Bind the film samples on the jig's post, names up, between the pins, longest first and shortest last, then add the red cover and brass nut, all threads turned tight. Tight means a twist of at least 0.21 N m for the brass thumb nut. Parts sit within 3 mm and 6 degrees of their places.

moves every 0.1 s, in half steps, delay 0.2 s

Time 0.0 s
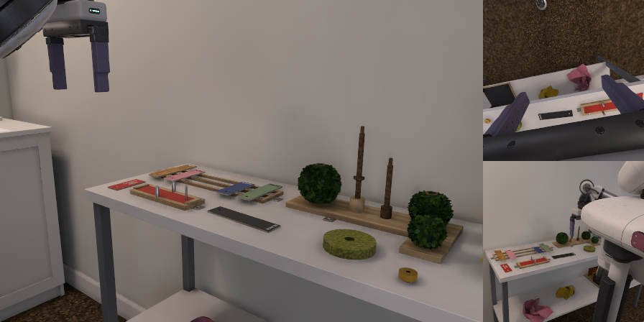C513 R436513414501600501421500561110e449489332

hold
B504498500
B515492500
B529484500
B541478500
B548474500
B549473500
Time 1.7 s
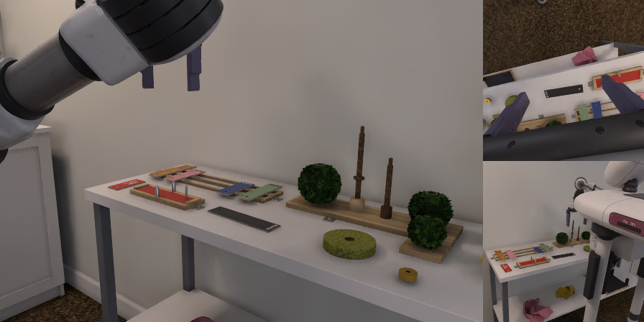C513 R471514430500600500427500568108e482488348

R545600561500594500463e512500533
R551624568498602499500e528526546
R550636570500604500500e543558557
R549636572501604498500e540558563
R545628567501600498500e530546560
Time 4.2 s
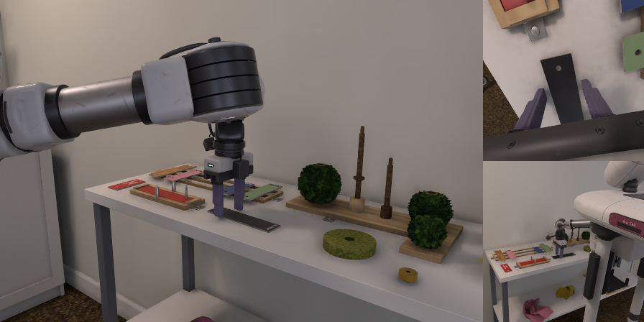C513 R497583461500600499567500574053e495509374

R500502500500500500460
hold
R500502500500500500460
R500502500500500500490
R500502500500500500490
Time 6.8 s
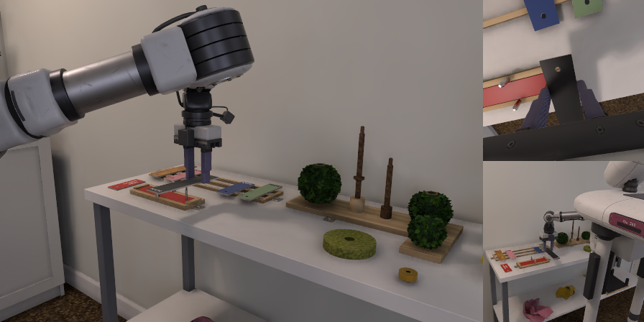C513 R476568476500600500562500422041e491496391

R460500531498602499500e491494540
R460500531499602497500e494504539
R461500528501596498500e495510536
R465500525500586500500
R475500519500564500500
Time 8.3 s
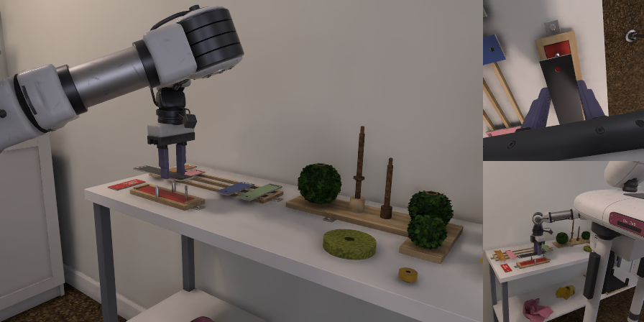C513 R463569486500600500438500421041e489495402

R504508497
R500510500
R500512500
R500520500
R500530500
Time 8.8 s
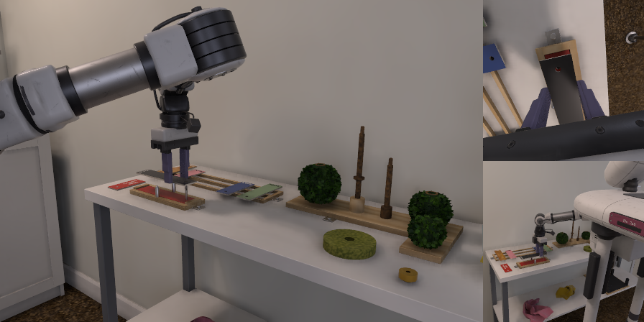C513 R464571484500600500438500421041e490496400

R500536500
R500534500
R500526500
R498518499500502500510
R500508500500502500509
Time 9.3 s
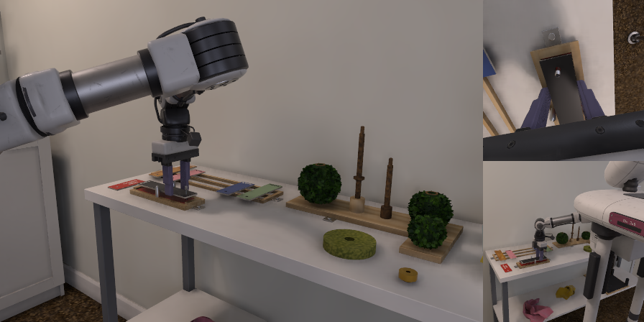C513 R465579484500600500438500421041e490500402

R500502500
hold
hold
hold
hold
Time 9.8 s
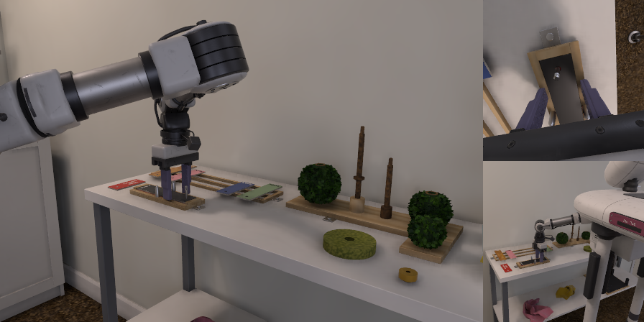C513 R464580484500600500438500422050e490501402

hold
R499486502500496500506
R500472504500490500500
R497454514500470500500
R493446523500446500500
R489460535500420500500
R487482543500404500500
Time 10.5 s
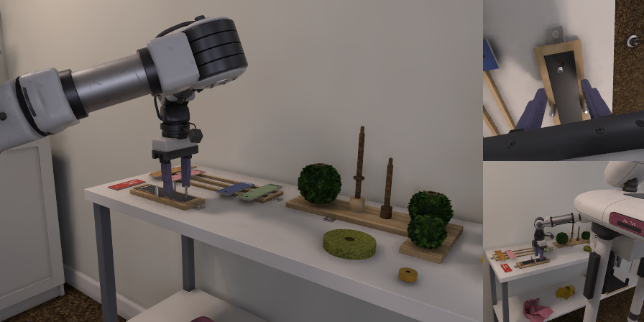C513 R464573486500600500451500413056e489498403

R485496548499394502500
R485500548500392500500
R485500548502390501500e491534545
R485500548502390501500
R487502547502390501500
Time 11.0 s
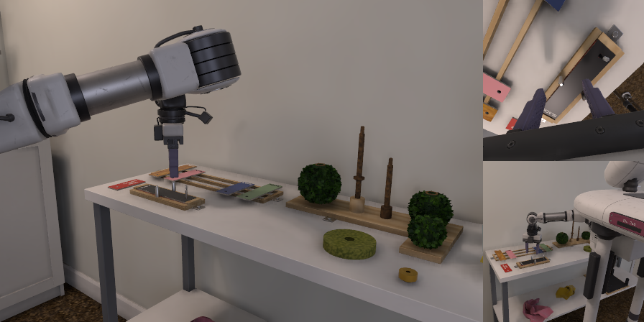C513 R460569498500600500538500407056e487504415

R487500547502390501500
R486500546500392500500
R485500548500392500500
R485502548500390500500
R486500549502390501500
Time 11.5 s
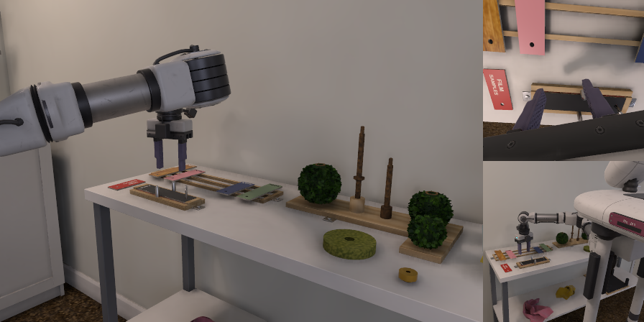C513 R457569511500600500598500482056e482510427

R486500546501390503500
R486500546499390502500
R485500548502390501500
R485500548502390501500
R487502547502392501500
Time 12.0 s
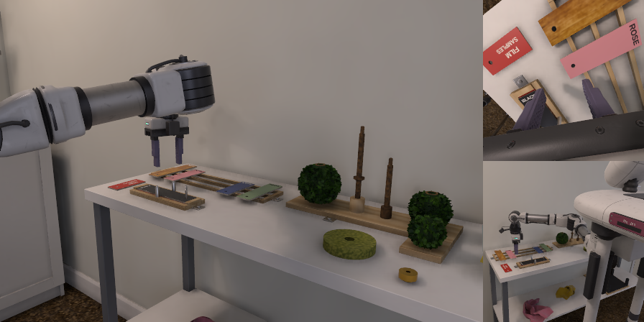C513 R453569523500600499568501573056e474514439

R485502548502392501500
R485500548502390501500
R486498546500390500500
R488500546500398500500
R488502541502408501500
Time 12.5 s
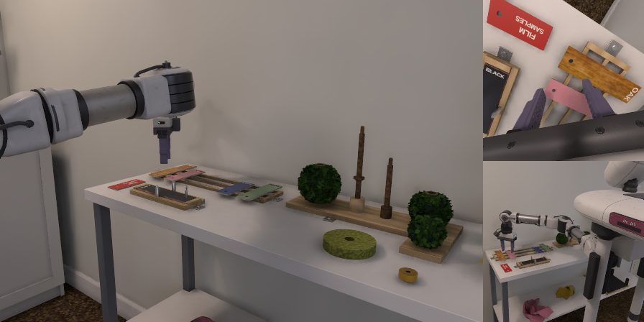C513 R449569536500600500475500597056e463516450

R490502529502432501500
R494500517500456500500
R498500508501480498500
R501500503501494498500
hold
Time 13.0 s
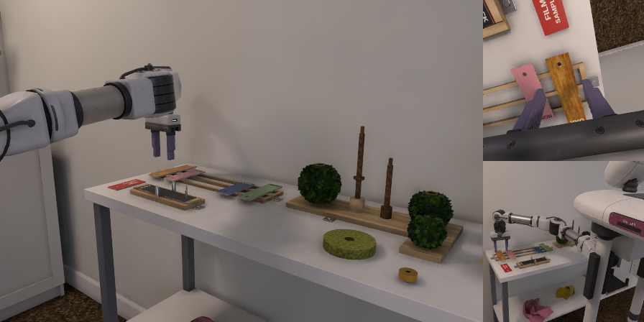C513 R447569544500600500423500563056e455517455

hold
R502516501500500500497
R504532502
R505544503
R505544503
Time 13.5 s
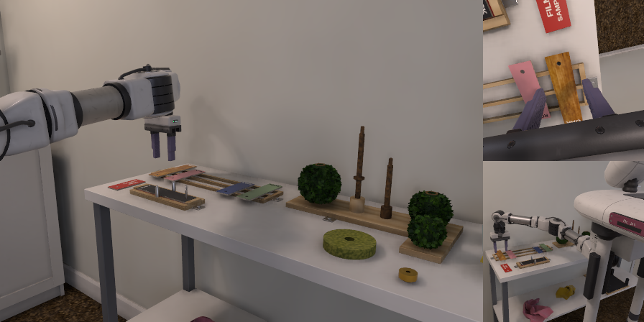C513 R447573544501600500422500562053e455518455

R502536501
R500526500
R500514500
R500508500500500500460
R500504500500500500460
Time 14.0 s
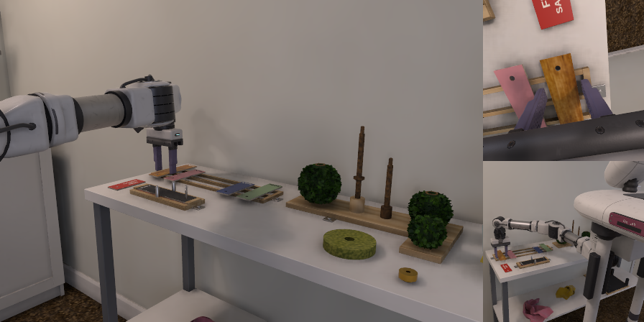C513 R448581545500600500422500563053e455522456

R500502500500500500460
R500502500500500500460
R500502500500500500490
R500502500500500500490
R500502500500500500490
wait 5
R501486498500504500500
R502470496500510500500
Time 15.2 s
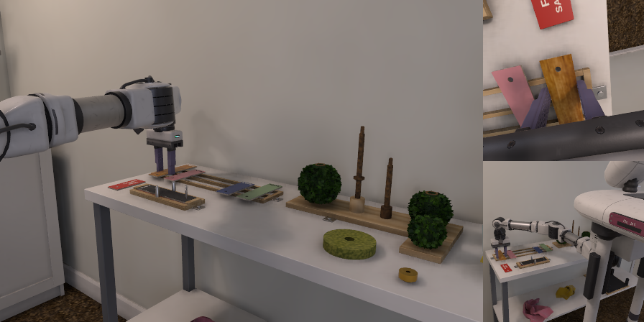C513 R448581545500600500422500563041e455523456

R504448488500530500500
R506440479500554500500
R507454468500580500500
R509478460500596500500
R511494456500606500500
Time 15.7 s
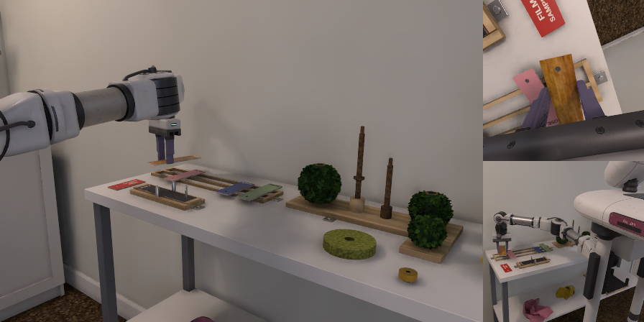C513 R449570540501600500451500587041e460517452

R511498456500610500500
R511498456498610499500
R512500454498610499500
R512500454500610500500
R510500454500610500500e535500462
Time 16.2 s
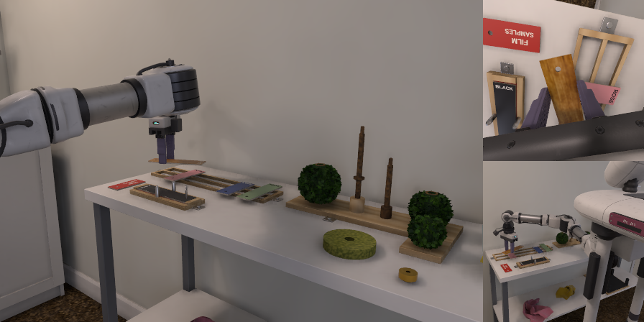C513 R452569529500600500546500589041e471514442

R509500455498610499500e529498465
R511500456498610499500
R511500456498608499500
R511498456500608500500
R511500456500610500500
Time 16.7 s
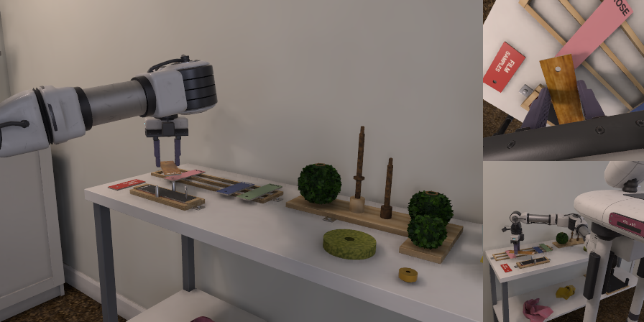C513 R454569517500600500600500510041e479512431

R512500454498610499500
R512500454498610499500
R509498455498610499500
R511498456498610499500
R511500456498610499500
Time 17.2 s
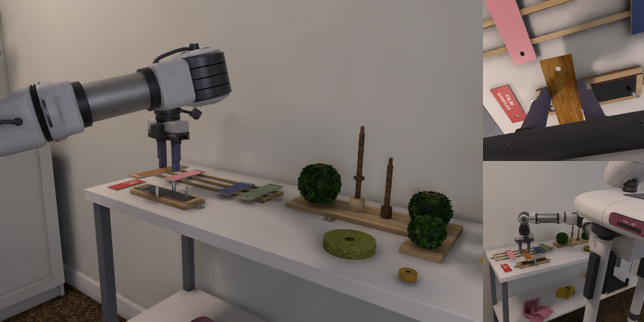C513 R457569505500600500562500421041e485507420

R511500456500610500500
R511500456500608500500
R510498458498602499500e509478460
R508500462498592499500
R505500473500568500500
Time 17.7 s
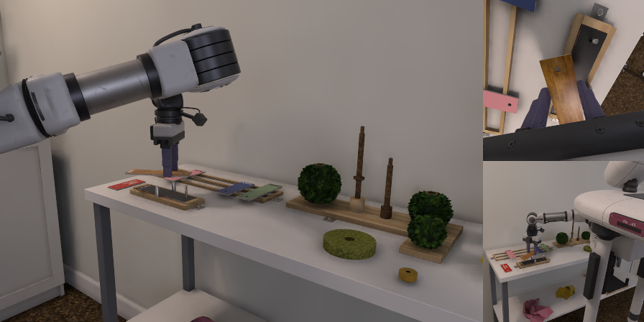C513 R460569493500600500469500405041e488500409

R505500482500542500500
R502500492499520502500
hold
hold
R508500493
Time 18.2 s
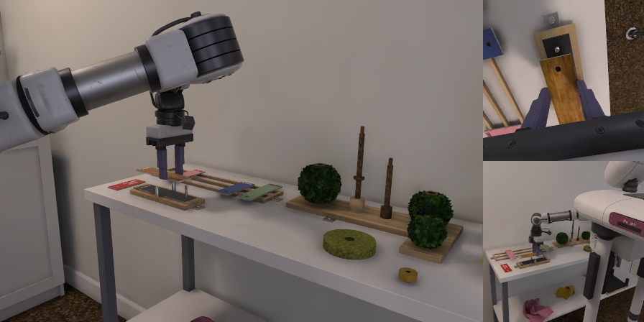C513 R461569489499600500437500422041e489497405

R514502485499500497500
R517502479
R516502481498498499500
R511502488
R504504496
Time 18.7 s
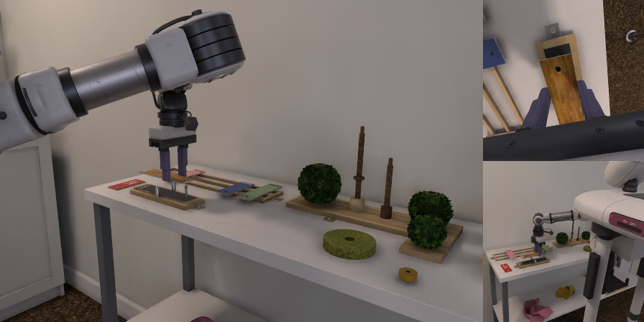C513 R464570485500600500438500422041e489497401

R500506500
R500510500
R500518500
R500526500
R498532499
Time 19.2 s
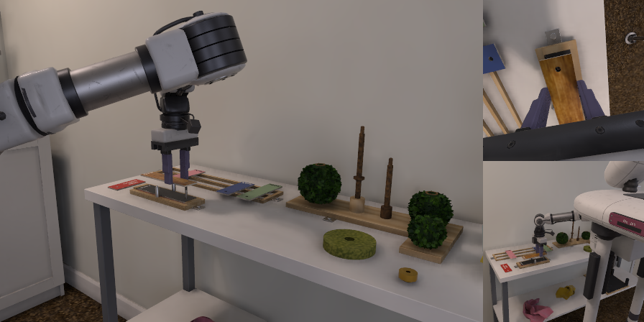C513 R465572484500600499438500422041e490498401

R500532500
R499524502
R500516500501500498510
R500508500501500498509
hold
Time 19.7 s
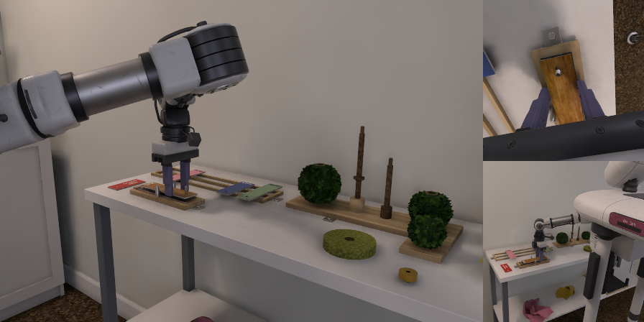C513 R464579485501600499438500422041e491501402

hold
hold
hold
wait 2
R500488500500496500506
R503472499500490500500
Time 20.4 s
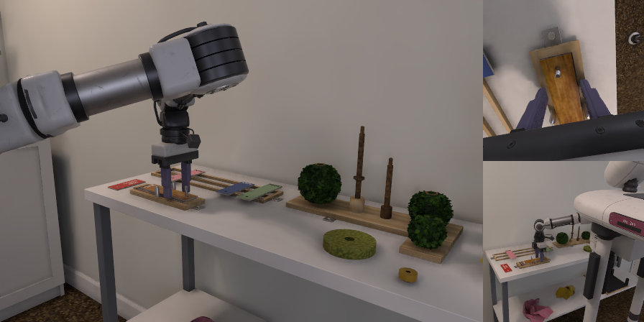C513 R464579485501600500438500422050e491501402

R513456502500470500500
R521450504499448502500
R529464505499422502500
R535484506502404501500
R539496506502394501500
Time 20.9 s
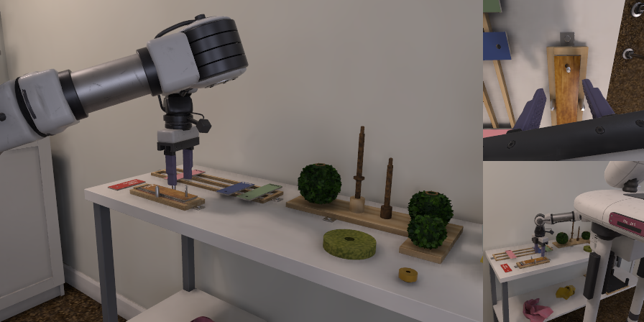C513 R468570485501600500471500404056e490499400

R539498506502390501500
R538500505500390500500
R537502507500390500500e507532499
R537502507500390500500
R539502506502390501500
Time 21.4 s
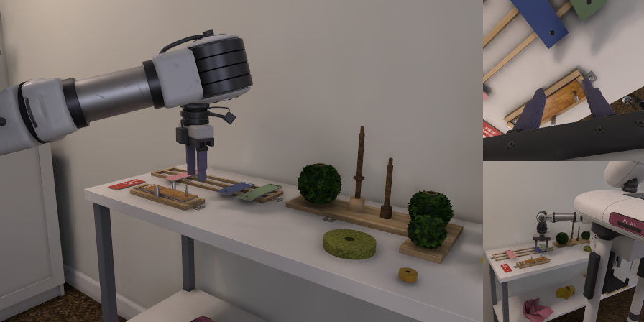C513 R478569487500600500564500423056e493506399

R539500506502390501500
R538500505500390500500
R538500505500390500500
R538500508500390500500
R539500506500390500500
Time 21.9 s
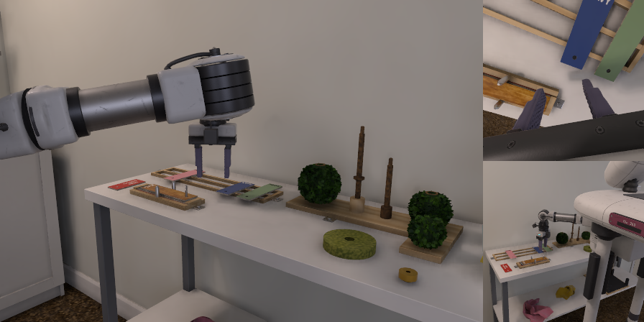C513 R489569488500600500599500512056e494512399

R538500505502390501500
R538500505502392501500
R537500507500392500500
R538500508500390500500
R539500506500390500500
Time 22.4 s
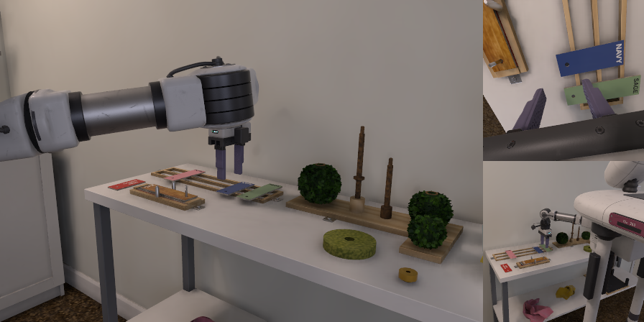C513 R499569490500600500544500590056e494515401

R539500506502390501500
R538500505502392501500
R536502505500398500500
R531502505500408500500
R524500505500432500500
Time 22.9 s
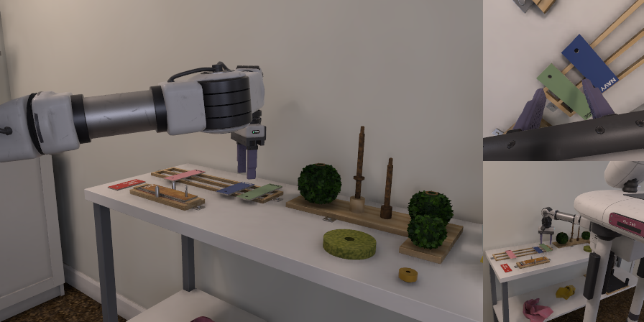C513 R509569491500600500450500586056e493517404

R516500504500456500500
R506500501501478498500
hold
R500500500500500500500
hold
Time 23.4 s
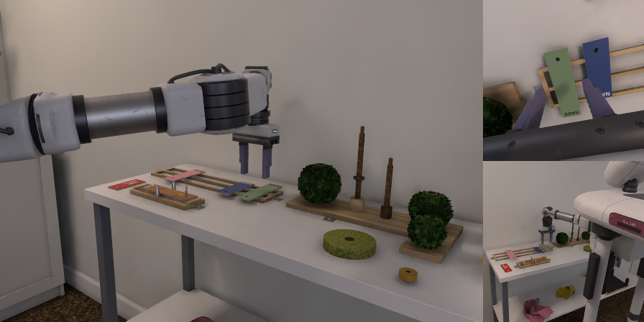C513 R513569492500600500422500562056e493517405

hold
R499516497500500500497
R500532496
R500544496
R499544497
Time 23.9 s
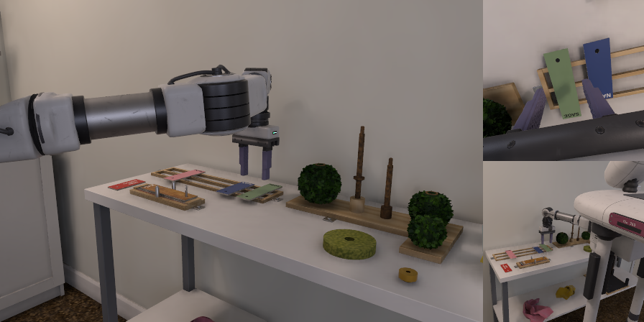C513 R513572491500600500422500563056e493519405

R499538497
R501526498
R500514500
R500508500500500500460
R500504500500500500460
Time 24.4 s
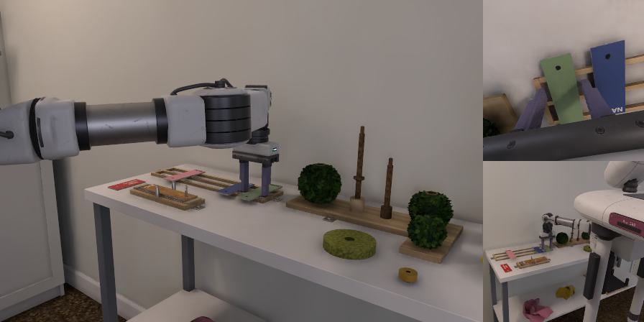C513 R513581491500600500422500563053e493523404

R500502500500500500460
R500502500500500500490
R500502500500500500490
R500502500500500500490
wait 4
R500488500500504500500
R496470500500510500500
R489450499500530500500
R480442499500554500500
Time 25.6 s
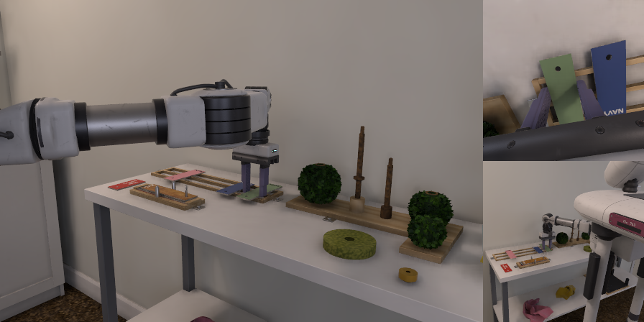C513 R513579491500600500423500564041e493522404

R471456499500578500500
R462478499498596499500
R459492497498606499500e501496489
R459498497500610500500
R459500497500610500500
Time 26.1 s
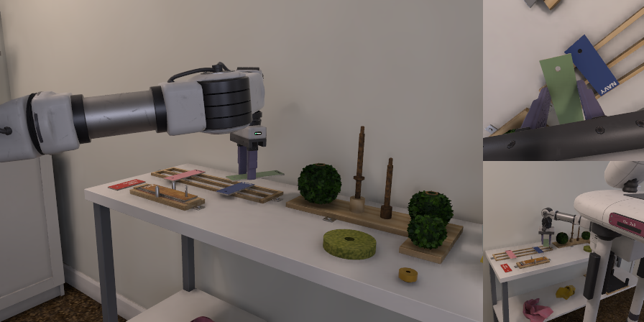C513 R505569491500600500477500597041e493516403

R459500497498610499500
R459500497498610499500
R458500499500610500500
R458500499500610500500
R459500497498610499500
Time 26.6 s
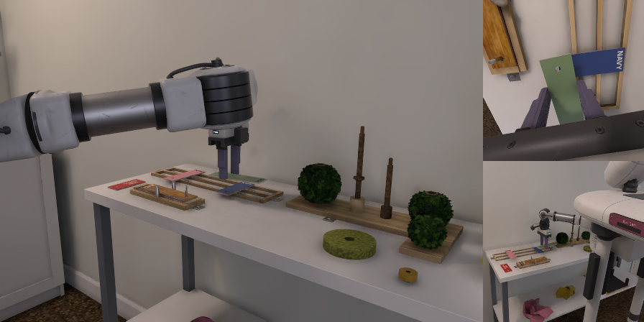C513 R494569490500600500570500572041e493514401

R459500497498610499500
R459498497498610499500e498490504
R459500497500610500500
R459500497500608500500
R459500497498610499500
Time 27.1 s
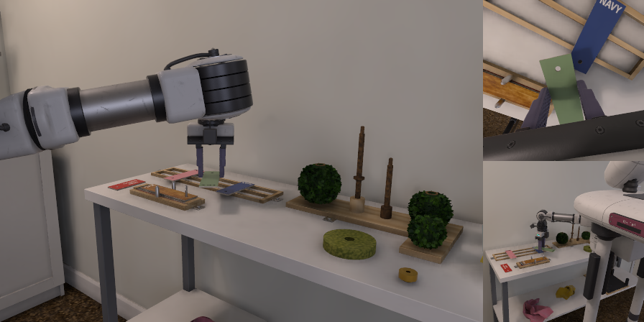C513 R483569490500600500598500480041e493511401

R459498497498610499500
R458500499498610499500
R461500498498610499500
R459500497498610499500
R459498497500608500500e493478505
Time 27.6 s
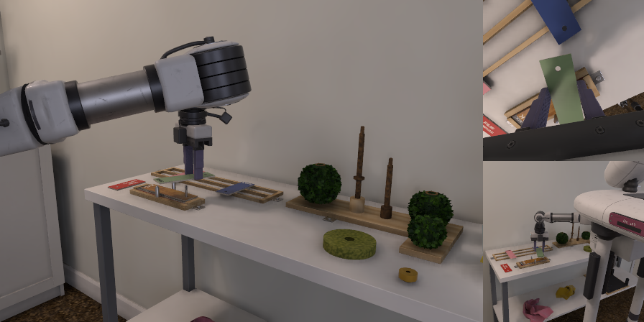C513 R472569489500600500536500407041e491505403

R461500498500602500500e493480505
R465500498498592499500e491480509
R476500499498568499500e494486508
R485498499500544500500
R494500499500522500500
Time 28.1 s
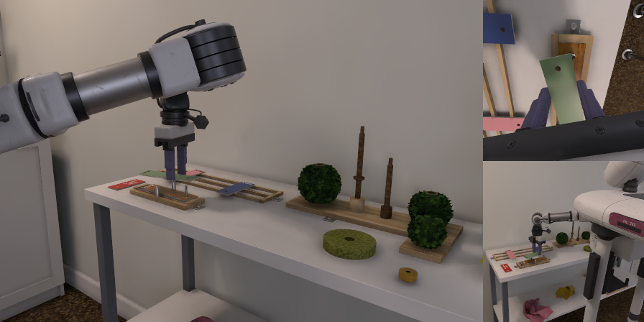C513 R462569489500600500449500414041e489499405

R498500499
hold
hold
R506500492
R513502484498500499500
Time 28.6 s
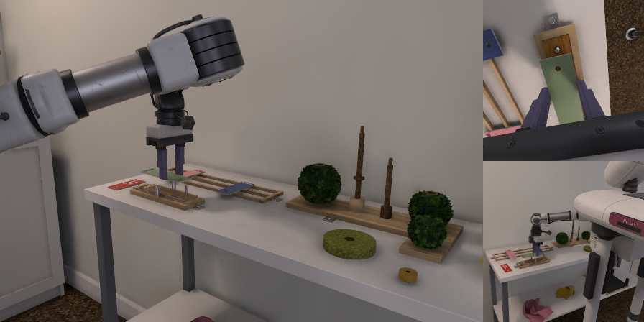C513 R461569489500600500437500422041e489498405

R517502479
R516502481499500497500
R511502488
R504504496
R500506500
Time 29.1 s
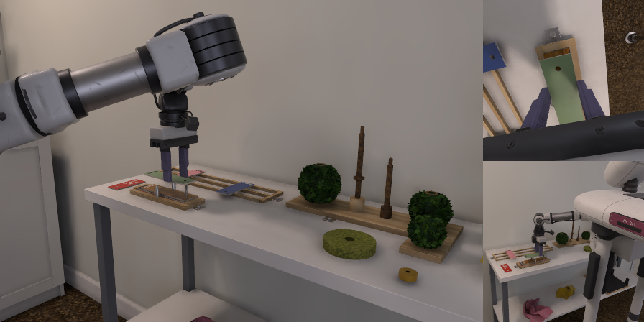C513 R464570484501600499437500422041e490498401

R499508502
R500514500
R500522500
R500528500
R500528500
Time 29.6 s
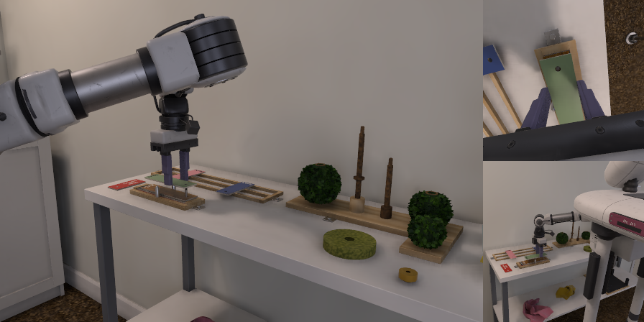C513 R464573484501600499437500422041e490499401

R500522500
R500514500500498500510
R500508500500498500509
R500502500500500500500
hold
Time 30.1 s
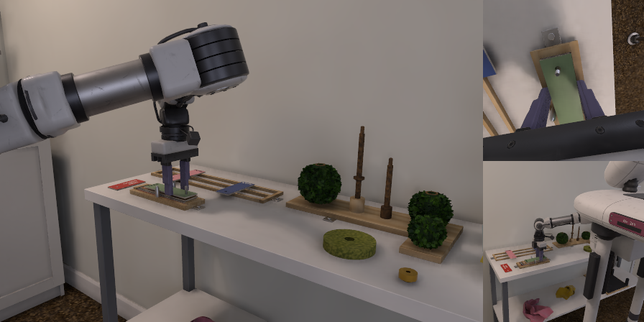C513 R465578484501600499438500422041e491502402

hold
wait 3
R498490504500488500506
R499476511500472500500
R498462521500446500500
R499456529500424500500
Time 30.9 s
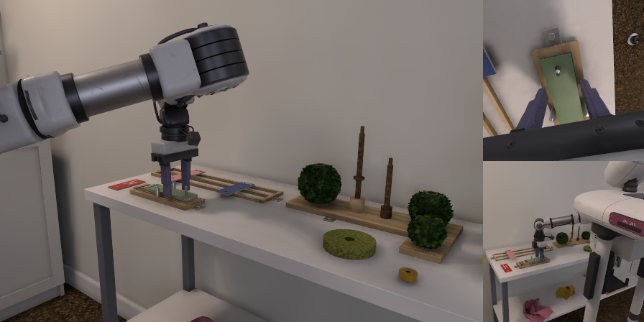C513 R464577485501600499442500418050e490501403

R496468534501408503500
R497484537501400503500
R496496538500396500500
R496500538500394500500
R496502538502394501500
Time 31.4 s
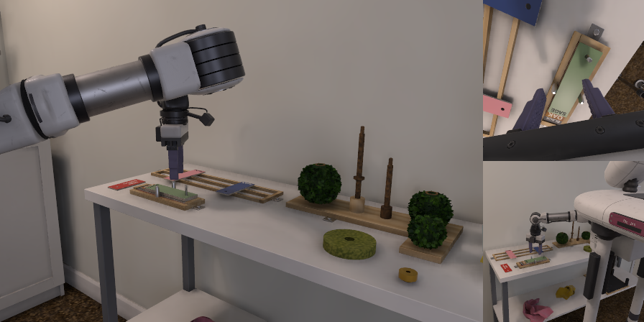C513 R464569493501600500515500401056e489503410

R496500538501396503500
R497500537502396501500
R497500537500394500500
R496500538500394500500
R495502538502396501500
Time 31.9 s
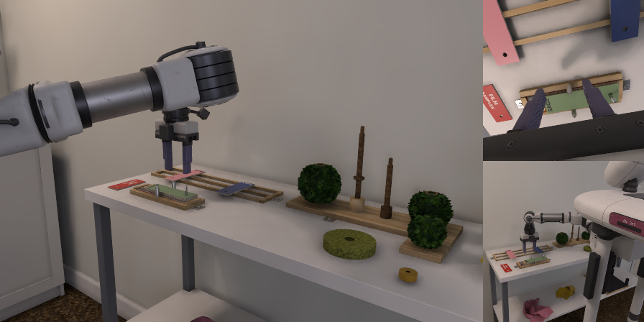C513 R463569503500600501590500456056e486509418

R497502537502396501500
R497500537500394500500
R496500538500394500500
R496500538500396500500
R497500537502396501500
